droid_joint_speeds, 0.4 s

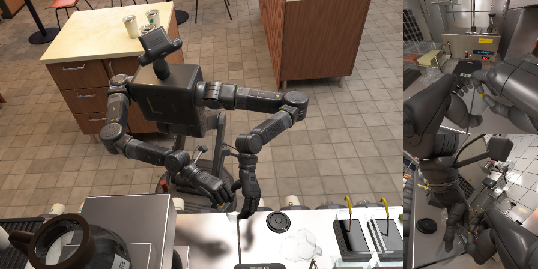R joints 97 -17 -85 61 58 -26 30, 504 375 151, 23 52 -82, 34 75 57, 0, tips 18 36 106, 19 55 107, 6 44 64, -11 42 57, -22 41 52. L joints -15 88 31 122 -118 59 -88, 494 395 119, 38 -43 -82, -74 -67 0, 65, tips 15 -7 124, 21 -88 125, 4 -85 125, -12 -81 121, -28 -83 109. Torso joints 199. Camera 1057 552 1071, -65 -27 -71, -27 96 -12

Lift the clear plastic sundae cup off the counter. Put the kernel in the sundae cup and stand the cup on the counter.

[0.00, -0.06, -0.03, -0.08, 0.03, 0.04, -0.01, 1.00, 0.000, 0.000, 0.000, 0.000, 0.000, 0.000, 0.000, 0.000, 0.000, 0.000, 0.000, 0.000, 0.000, 0.000, 0.000, 0.00, 0.00, 0.00, 0.00, 0.00, 0.00, 0.00, 0.48, 0.000, 0.000, 0.000, 0.000, 0.000, 0.000, 0.000, 0.000, 0.000, 0.000, 0.000, 0.000, 0.000, 0.000, 0.000, 0.000]
